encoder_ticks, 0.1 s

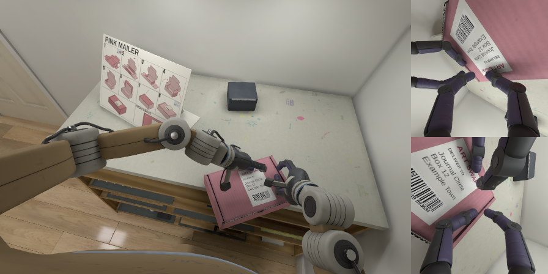R joints -5 -1 -25 111 15 -62 5, 419 -115 88, 65 22 -73, 75 -4 66, 11, tips 0 -12 144, 0 16 147. L joints 44 15 -69 88 -38 -32 23, 412 -45 96, 33 -62 -71, 22 78 -58, 19, tips 0 20 147, 0 -16 147. Torso joints 592. Base. Head 16 53. Camera 84 23 653, 58 16 -80, 27 -96 0
1987,2031,1763,3308,2215,1343,2104,11,0,-12,144,0,16,147,2551,2222,1262,3045,1615,1689,2311,19,0,20,147,0,-16,147,592,0,0,2048,2230,2652

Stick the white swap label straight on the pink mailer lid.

2004,2016,1788,3265,2178,1359,2117,41,0,-42,151,0,16,147,2558,2204,1261,2983,1612,1738,2292,21,0,22,149,0,-16,147,591,0,0,2048,2228,2652
